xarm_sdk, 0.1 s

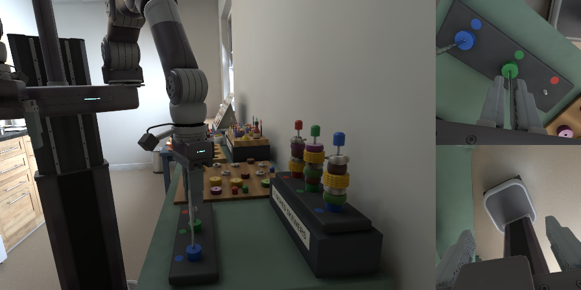R 309 -114 230, 0 0 -100, -26 -97 0, 94. L 512 187 103, -1 -1 -100, -100 10 1, 14. Base. Camera 921 -23 317, -81 55 -23, 57 82 -4
right.set_servo_cartesian([309.4, -114.4, 230.5, -180.0, 0.0, -14.9])
right.set_gripper_position(850)
left.set_servo_cartesian([512.5, 187.0, 102.9, 179.5, -0.5, -95.7])
left.set_gripper_position(131)
base.move(0.0, 0.0, 0.0)

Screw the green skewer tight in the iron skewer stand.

left.set_servo_cartesian([512.6, 187.4, 103.0, 179.5, 0.0, -67.7])
base.move(0.0, 0.1, 0.0)
